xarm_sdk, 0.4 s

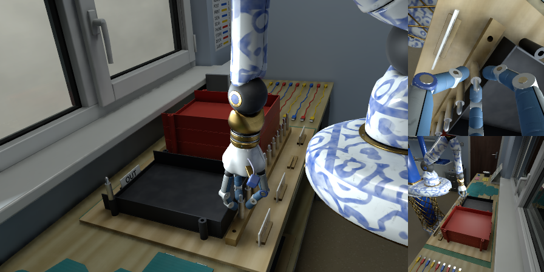R 360 83 74, 9 0 -100, 100 0 9, 22, tips 0 -19 147, 17 9 147, -17 9 147. Base. Camera 151 642 519, 41 -81 -42, -90 -42 -8
arm.set_servo_cartesian([360.5, 82.7, 73.6, 174.8, 0.0, 90.2])
arm.set_gripper_position(133)
arm.move_thumb(0.0, -19.3, 146.7)
arm.move_index(16.5, 9.4, 146.8)
arm.move_middle(-16.7, 9.4, 146.8)
base.move(0.0, 0.0, 0.0)

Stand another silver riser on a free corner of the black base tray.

arm.set_servo_cartesian([359.9, 83.1, 65.5, 175.0, 0.0, 90.3])
arm.set_gripper_position(127)
arm.move_thumb(0.0, -17.8, 146.7)
arm.move_index(15.0, 8.5, 146.8)
arm.move_middle(-15.3, 8.9, 146.8)
base.move(-0.2, -0.1, 0.0)
